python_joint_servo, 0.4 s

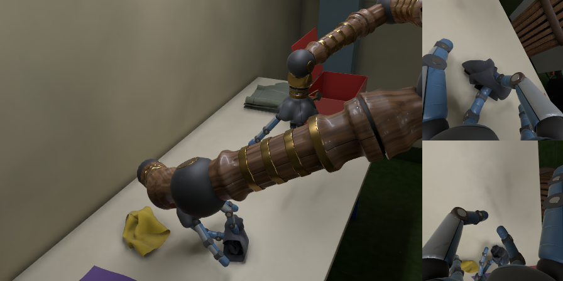R joints 68 84 -113 131 70 -77 -50, 481 -289 179, 0 1 -100, -44 90 0, 35, tips 0 -27 179, 143 0 160, 0 27 179, -143 0 161. L joints 22 64 -105 60 115 -91 55, 560 52 54, -71 -24 -67, -63 -21 75, 8, tips 0 15 180, 116 0 177, 0 -13 176, -116 0 177. Torso joints 453. Base. Camera 136 910 870, 42 -77 -47, -89 -46 -4
right.servo_j([1.195, 1.469, -1.969, 2.291, 1.221, -1.340, -0.866])
right.gripper.move(0.035)
right.move_thumb(0.000, -0.027, 0.179)
right.move_index(0.143, 0.000, 0.160)
right.move_middle(0.000, 0.027, 0.179)
right.move_ring(-0.143, 0.000, 0.161)
left.servo_j([0.385, 1.123, -1.827, 1.047, 2.007, -1.595, 0.952])
left.gripper.move(0.008)
left.move_thumb(0.000, 0.015, 0.180)
left.move_index(0.116, 0.000, 0.177)
left.move_middle(0.000, -0.013, 0.176)
left.move_ring(-0.116, 0.000, 0.177)
torso.move(0.453)
base.move(0.000, 0.000, 0.000)

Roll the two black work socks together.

right.move_index(0.147, 0.000, 0.156)
right.move_ring(-0.147, 0.000, 0.156)
left.servo_j([0.360, 1.120, -1.832, 0.979, 2.050, -1.617, 0.913])
left.gripper.move(0.000)
left.move_thumb(0.000, -0.008, 0.165)
left.move_middle(0.000, 0.013, 0.159)
